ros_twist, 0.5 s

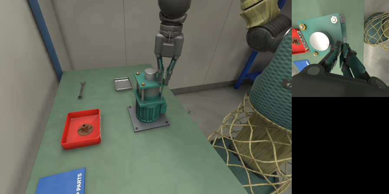R 610 -213 985, 0 1 -100, -81 59 1, 8. Camera 869 151 1234, -37 -70 -61, -90 43 5

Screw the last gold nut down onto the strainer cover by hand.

twist: {linear: {x: -0.001, y: -0.001, z: 0.000}, angular: {x: -0.01, y: 0.00, z: -2.18}}
gripper: {position: 0.000}
